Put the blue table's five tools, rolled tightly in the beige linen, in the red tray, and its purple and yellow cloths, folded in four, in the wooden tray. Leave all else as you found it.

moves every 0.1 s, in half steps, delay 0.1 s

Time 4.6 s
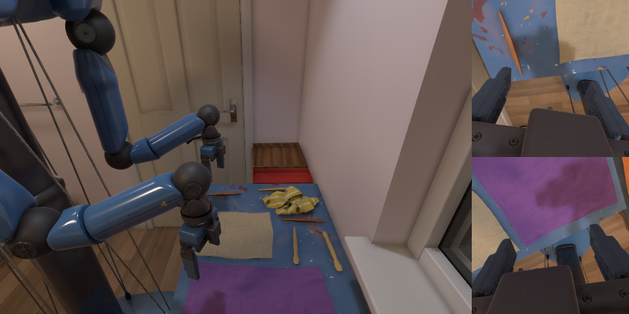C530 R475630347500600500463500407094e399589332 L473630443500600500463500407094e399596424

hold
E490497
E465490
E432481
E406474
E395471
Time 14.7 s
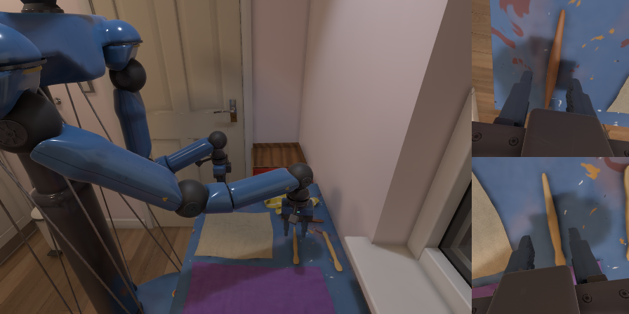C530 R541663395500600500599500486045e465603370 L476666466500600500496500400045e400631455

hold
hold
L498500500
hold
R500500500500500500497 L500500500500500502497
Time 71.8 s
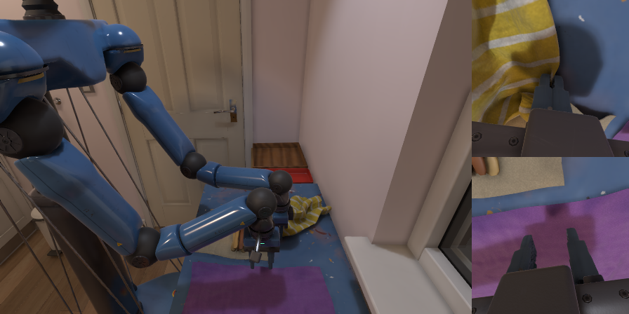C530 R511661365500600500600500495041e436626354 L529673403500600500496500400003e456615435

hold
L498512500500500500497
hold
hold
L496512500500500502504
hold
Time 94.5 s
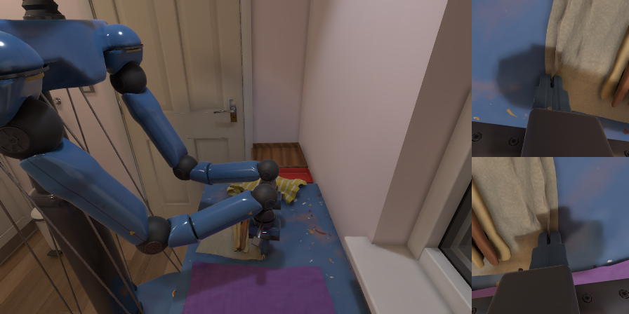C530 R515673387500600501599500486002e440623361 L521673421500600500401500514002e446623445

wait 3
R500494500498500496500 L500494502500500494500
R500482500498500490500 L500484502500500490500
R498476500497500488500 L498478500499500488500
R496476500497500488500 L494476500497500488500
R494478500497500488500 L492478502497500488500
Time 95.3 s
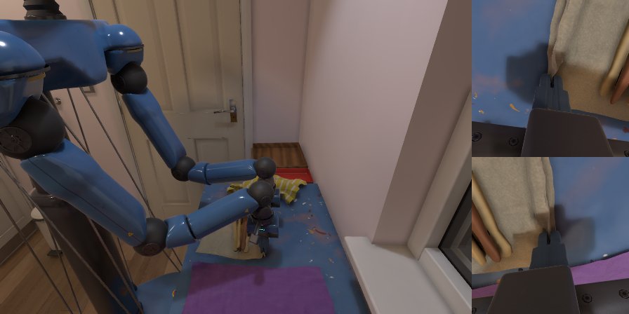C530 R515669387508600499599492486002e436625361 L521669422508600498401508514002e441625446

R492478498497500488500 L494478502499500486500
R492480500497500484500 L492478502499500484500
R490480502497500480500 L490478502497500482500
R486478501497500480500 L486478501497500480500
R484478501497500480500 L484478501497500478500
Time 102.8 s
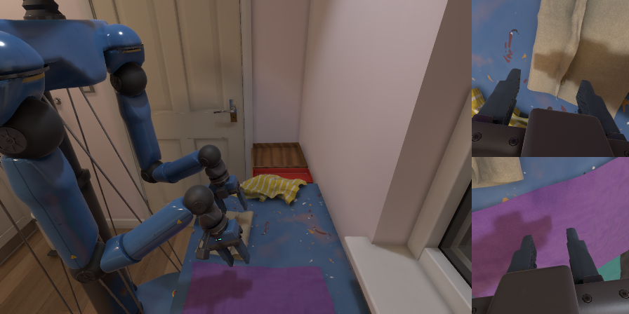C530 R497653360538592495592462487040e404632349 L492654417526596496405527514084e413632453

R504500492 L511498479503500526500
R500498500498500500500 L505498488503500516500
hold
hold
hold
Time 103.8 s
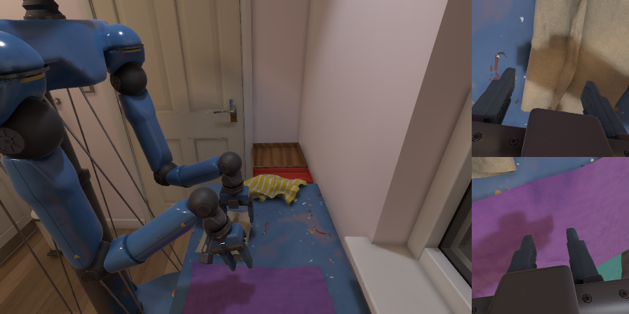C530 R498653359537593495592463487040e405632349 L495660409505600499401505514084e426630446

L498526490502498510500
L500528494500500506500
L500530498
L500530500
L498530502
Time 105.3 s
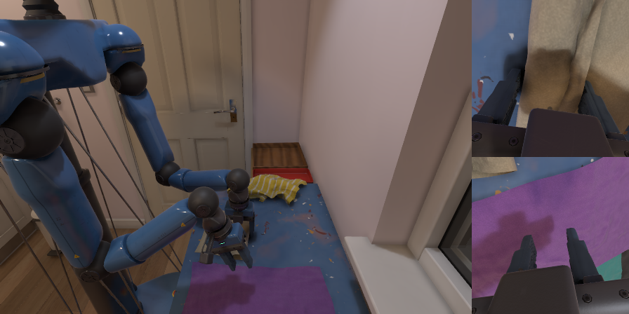C530 R498653359537593495592463487040e405632349 L496672407499600500401499514069e428629445

L506500500
L506500498500500500497
L506500498
L504498500500500498497
L502498500
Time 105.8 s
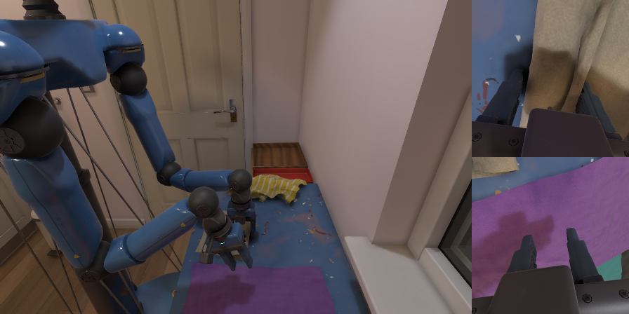C530 R498653359537593495592463487040e405632349 L498672407500600500401500514063e429629445

L500500500500500500497
L500500500
L502498500500500500497
hold
L502500500500500500497
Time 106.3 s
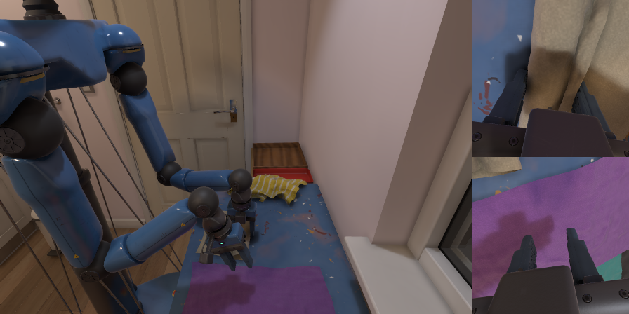C530 R498653359537593495592463487040e405632349 L498672407500600500401500514054e429629444

hold
L500500500500500500497
hold
L498500500500500500497
hold
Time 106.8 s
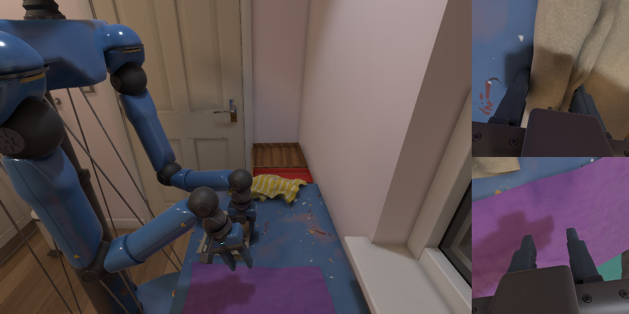C530 R498653359537593495592463487040e405632349 L498672407500600500401500514048e429629444

L500498500500500500497
hold
hold
L500500500
hold
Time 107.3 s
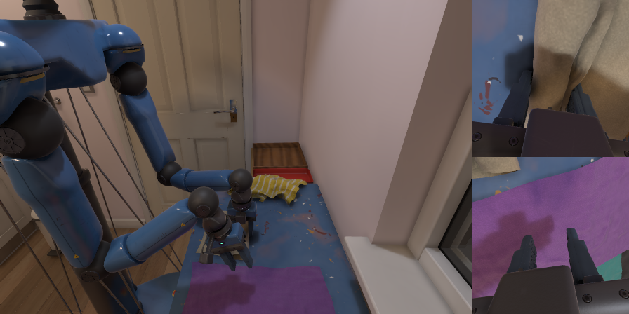C530 R498653359537593495592463487040e405632349 L498672407500600500401500514045e429629444

hold
hold
L502500500500500500497
L504500500
hold
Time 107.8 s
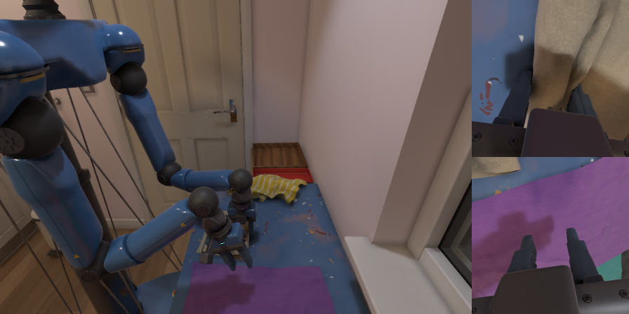C530 R497653359537593495592463487040e405632349 L498672407500600500401500514045e430629444

L502500500500500500497
L502500500500500500497
hold
L500500500500500500497
hold
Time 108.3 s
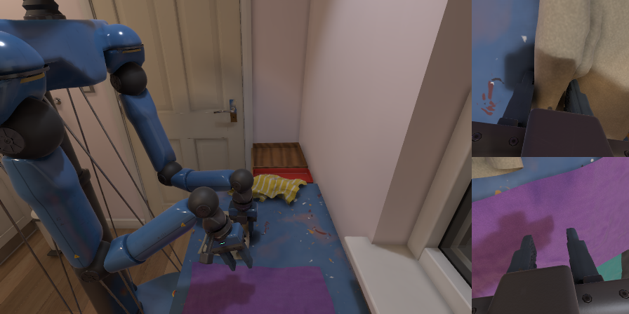C530 R498653359537593495592463487040e405632349 L499672407500600500401500514037e430629444

L500500500500500500497
hold
hold
hold
hold
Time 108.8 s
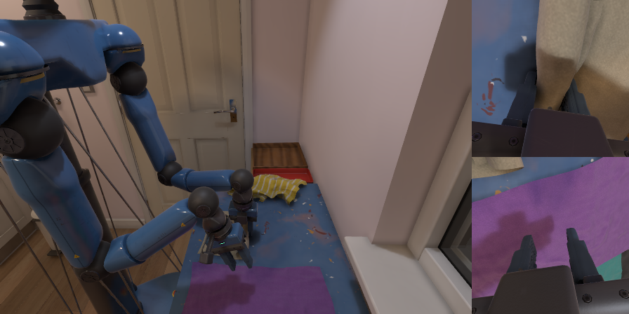C530 R498653359537593495592463487040e405632349 L499672407500600500401500514034e430629444

hold
hold
hold
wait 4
L500500500500500500497
hold
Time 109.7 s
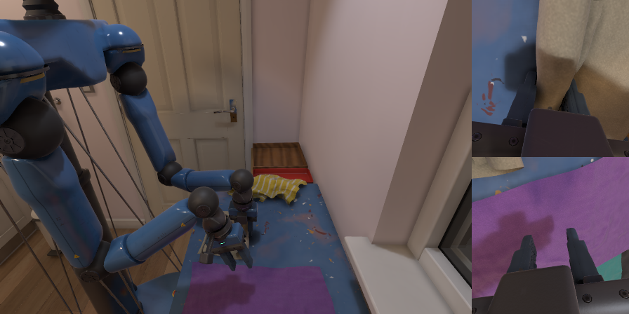C530 R498653359537593495592463487040e405632349 L499672407500600500401500514034e430629444

hold
L502500500500500500497
hold
hold
hold
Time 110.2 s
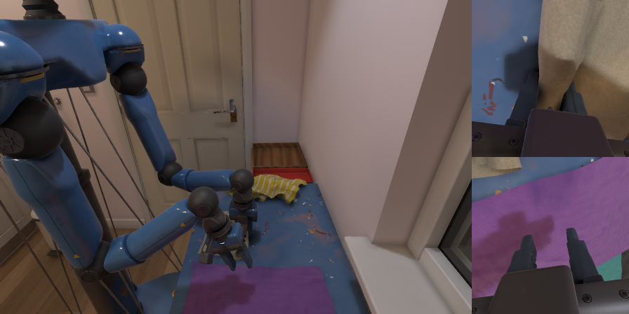C530 R497653359537593495592463487040e405632349 L499672407500600500401500514030e430628444

hold
hold
L500500500500500500497
L502502502
hold
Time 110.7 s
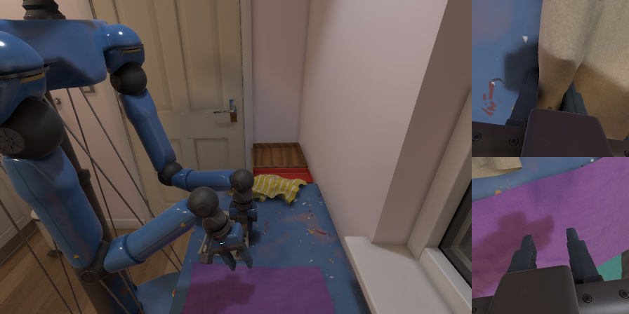C530 R497653359537593495592463487040e405632349 L499672407500600500401500514029e430628444

hold
hold
L500502500
hold
hold
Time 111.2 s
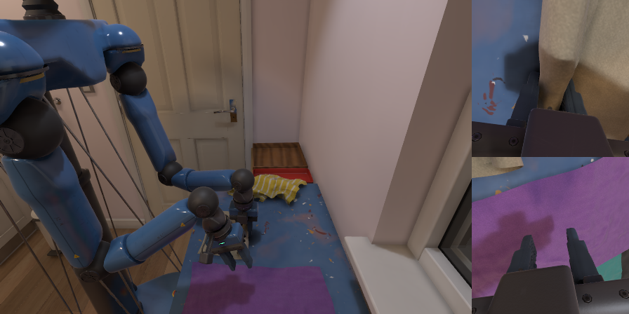C530 R497653359537593495592463487040e405632349 L499672407499600500401499514029e430628444

L500498500497500488500
L500496500497500476500
L500496500497500474500
L500494500497500474497
L502494500497500474500
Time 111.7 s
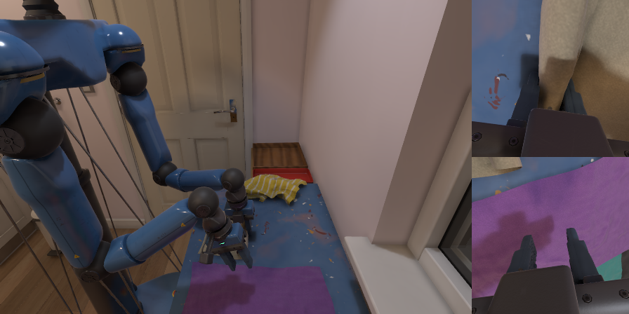C530 R497653359537593495592463487040e405632349 L499671407518598498403518514028e422631448

L502494500497500474500
L502494500497500474500
L502494500495500474500
L500494498495500474500
L500494500497500476500
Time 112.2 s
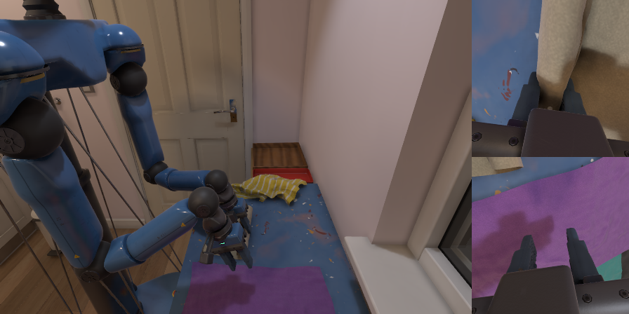C530 R498653359537593495592463487040e405632349 L500670407541591494410542512027e411632454

L502494500497500476500
L502494500497500474500
L500496500497500474500
L500496500497500474500
L500494500495500472500
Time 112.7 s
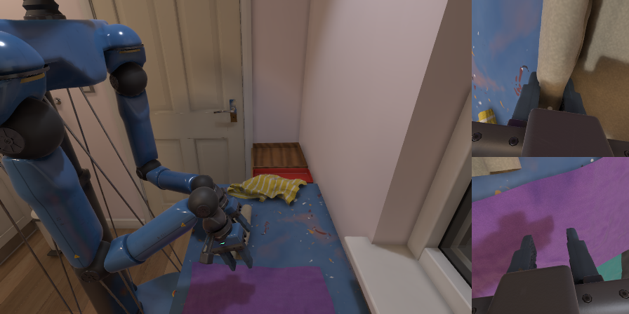C530 R498653359537593495592463487040e405632349 L500669407562578492423563511027e401632461

L500494500495500472500
L500496500497500472500
L500496500497500476500
L500498500497500486500
hold
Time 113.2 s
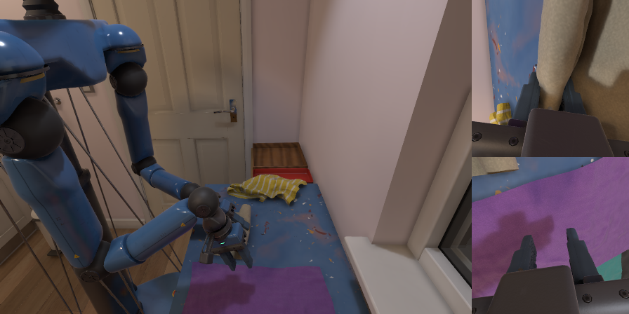C530 R497653359537593495592463487040e405632349 L500668407578562489438578508027e396631467

hold
hold
L496498502500500500503
L492496502500500500508
L490496500
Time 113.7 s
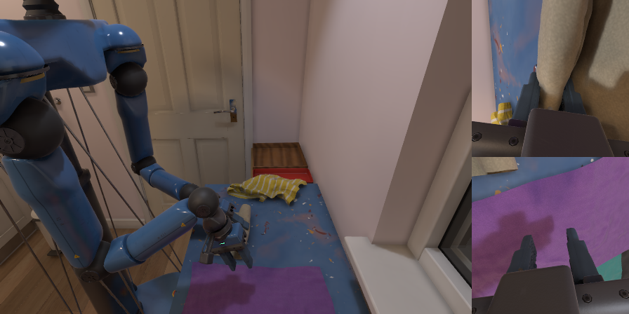C530 R498653359537593495592463487040e405632349 L500667407578562489439579508027e395631468

L490498500500500500514
L488498503
L486496503500500502508
L484496501
L482498503500500504506
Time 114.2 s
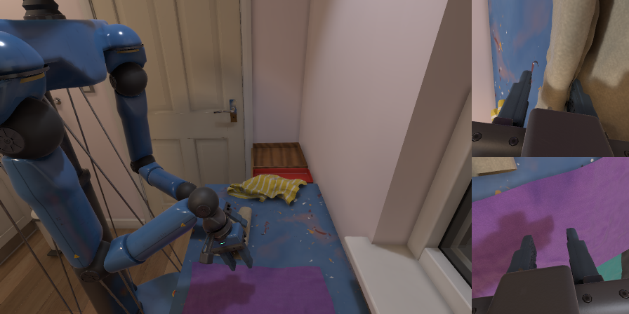C530 R498653359537593495592463487040e405632349 L496667407577562489438578508046e394630470

L482496503
L482496503502500504505
L484492503502500510500
L486490503503500516505
L488486501503500518500
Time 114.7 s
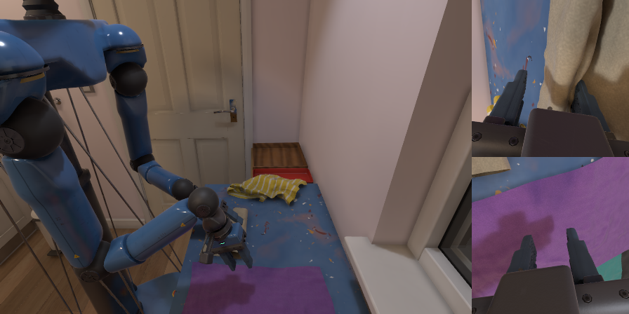C530 R497653359537593495592463487040e405632349 L491665408572569490432573509062e393630471

L488486501503500520500
L492488500503500526500
L496490500503500532505
L498490500504500536500
L500490500506500536500
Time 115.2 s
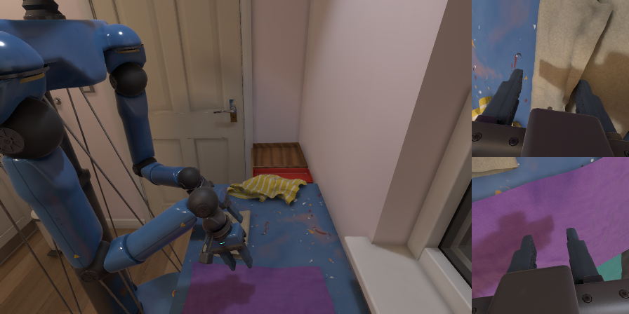C530 R497653359537593495592463487040e405632349 L489661408551586492415552511067e400632462

L504490500506500536500
L508490498506500536505
L512490497506500536500
L514490499505500534500
L510492500503500520500
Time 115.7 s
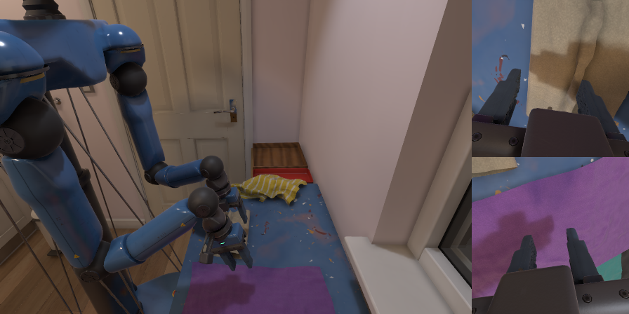C530 R498653359537593495592463487040e405632349 L492659408520598497403520514072e418631450

hold
hold
hold
hold
hold
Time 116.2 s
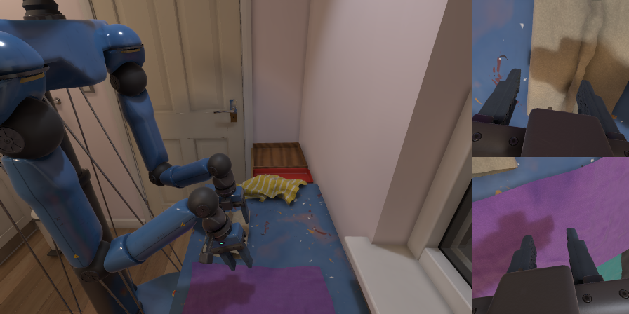C530 R497653359537593495592463487040e405632349 L492658408517598497403518514072e419631449

L500502500
R500502500e494490498 Le498490502
Re490482498 Le496482502
Re490476498 Le494476504
Re488472499 Le492472504
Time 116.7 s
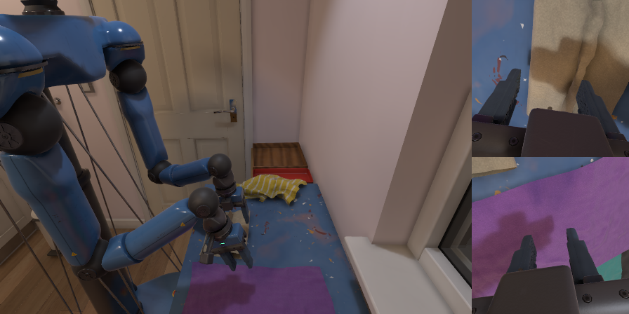C530 R498653359537593495592463487040e403629349 L492658408517598498403518514072e418628449

Re486466497 L500502500e492468504
Re486464497 Le490464506
Re486460499 Le492462506
Re488460499 Le492460504
Re488460499 Le494460504
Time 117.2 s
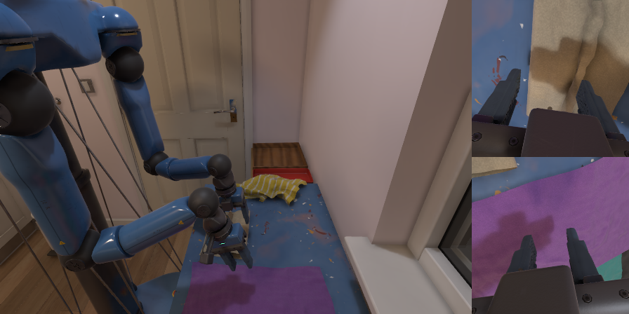C530 R498653359537593495592463487040e400619348 L492659408517598498403518514072e416618451

Re490460498 Le494462504
Re492462498 Le496464502
Re494466498 L500498500e496466502
R500498500e496470498 L500498500500500500500e498472502
Re496476500 Le498476500
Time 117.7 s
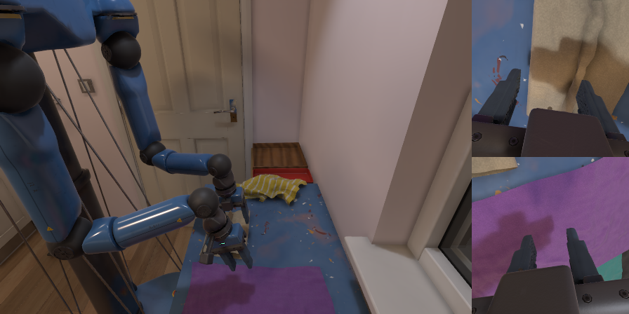C530 R498653359537593495592463487040e398609348 L492659408517598498402517514072e415608452

hold
R500498500e498490500 L500496500e500490500
L500496500
hold
hold
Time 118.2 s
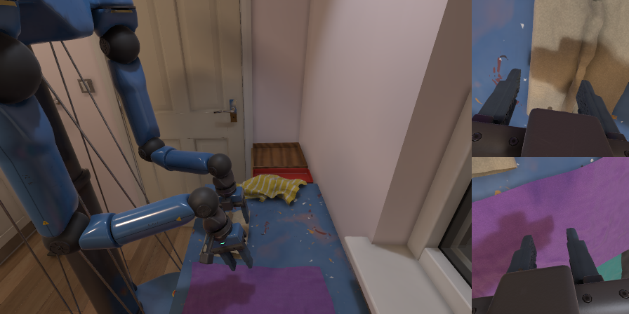C530 R498653359537593495592463487040e398606348 L492659408517598498402517514072e415606452

hold
L503506512500498506503
L507514524501498514507
L507516524503498516500
L507516520503496514510
L505518514503496514500
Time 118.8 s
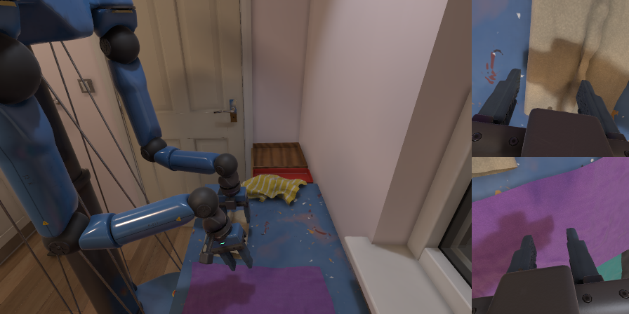C530 R498653359537593495592463487040e398606348 L494662413507600499401507512082e419605450

L500518510503498514500
L498520506500498508500
L498524502
L500526500500500500500
L500526500500500500497
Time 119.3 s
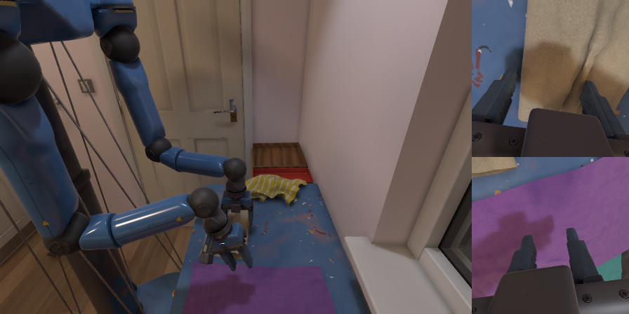C530 R498653359537593495592463487040e398606348 L494668414500600500400500510082e422605449

L500520500
L500514500
L502508500
hold
L504500498500500500497
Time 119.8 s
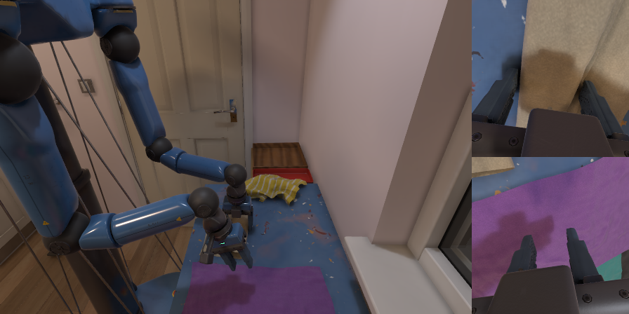C530 R498653359537593495592463487040e398606348 L494672414500600500400500510079e423605449

L506500498
L506498500500500500497
L506498500
L506500500500500500497
L506500500
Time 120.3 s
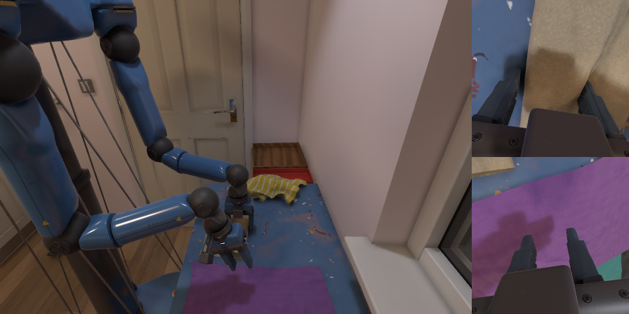C530 R498653359537593495592463487040e398606348 L496672414500600500400500510070e424604448

L506500500500500500497
L508500500
L508498498500500500497
L508498498
L506500500500500500497
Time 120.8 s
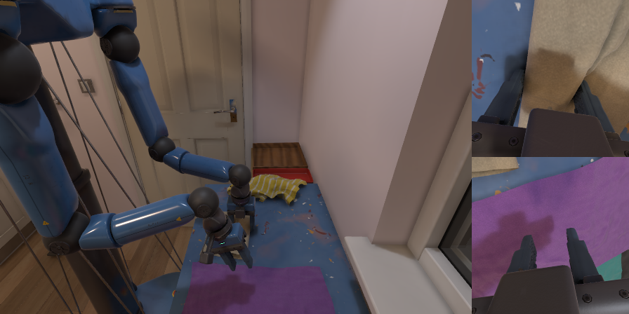C530 R498653359537593495592463487040e398606348 L498672414499600500401499510064e426604447

L506500500
L506500500500500500497
hold
L502500500500500500497
hold
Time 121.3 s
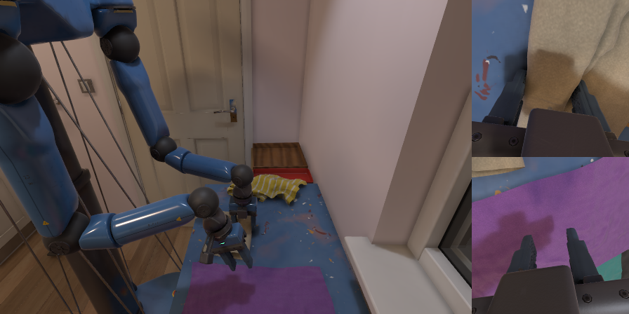C530 R498653359537593495592463487040e398606348 L499672414499600500401499510056e427603447

L502498500500500500497
hold
L500500500500500498497
hold
L500500500500500500497
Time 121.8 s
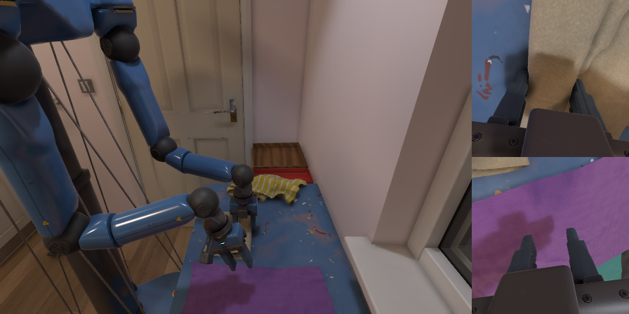C530 R498653359537593495592463487040e398606348 L499672414500600500401500510051e427603447

hold
L500500500500500500497
hold
L498500500500500500497
hold
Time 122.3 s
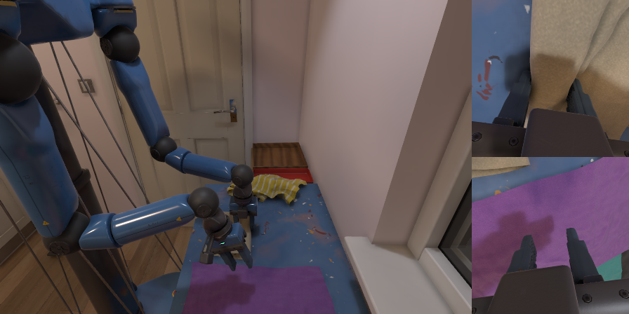C530 R498653359537593495592463487040e398606348 L499672414500600500401500510043e427603447

L500500500500500500497
hold
L500498500500500500497
hold
L500500500500500500497
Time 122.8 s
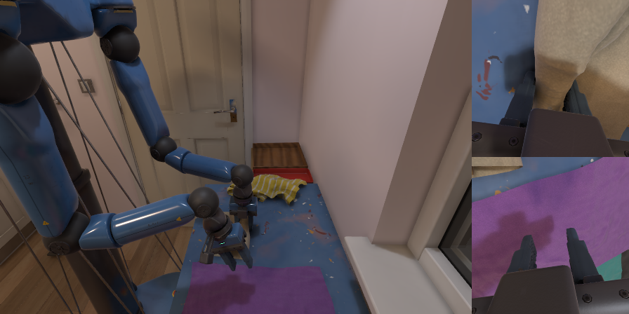C530 R498653359537593495592463487040e398606348 L499672414500600500401500510037e427603447

hold
L500500500500500500497
hold
L500500500500500500497
hold
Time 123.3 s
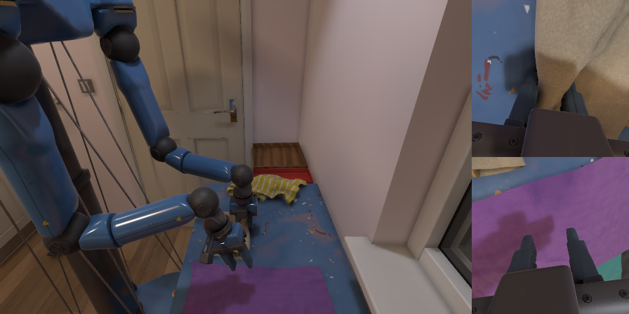C530 R498653359537593495592463487040e398606348 L499672414500600500401500510029e427603447

L500500500500500500497
hold
L500498500500500500497
hold
hold
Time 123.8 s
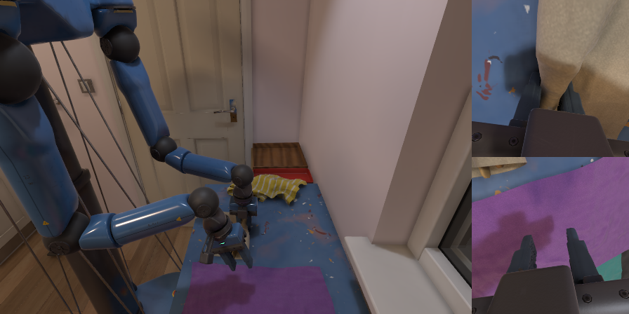C530 R498653359537593495592463487040e398606348 L499672414500600500401500510024e427603447

hold
hold
hold
R497506518503500514506
R494512536503498528513
